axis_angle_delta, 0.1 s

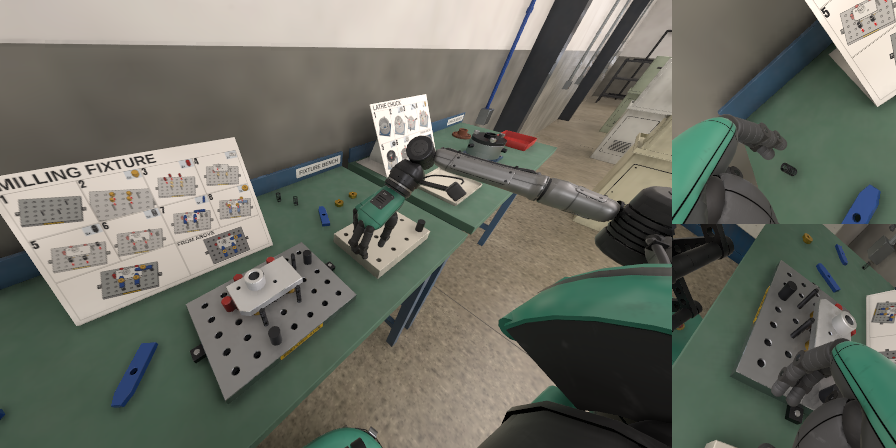R 396 -286 108, 0 0 -100, -13 99 0, 41, tips 15 19 124, 24 75 125, 6 75 125, -10 40 66, -22 39 60. L 384 425 172, 1 -1 -100, -99 -17 0, 95, tips 15 8 124, 23 -102 125, 6 -102 126, -10 -40 66, -22 -40 59. Base. Head -26 35. Camera 120 -39 476, 67 -36 -65, -44 -90 4

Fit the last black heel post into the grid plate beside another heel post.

right position: 1.4 -4.9 0.3; rotation: -0.15 0.09 -0.99 1.5; gripper: 4.1; thumb: 0.0 0.0 0.0; index: 0.0 0.1 0.0; ring: 0.0 0.0 0.0; little: 0.0 0.0 0.0
left position: 0.0 0.0 0.0; gripper: 9.5; thumb: 0.0 -0.1 0.1; index: 0.0 0.0 0.0; middle: 0.0 0.0 0.0; ring: 0.0 0.0 0.0; little: 0.0 0.0 0.0
base: 0.0 0.0 0.0
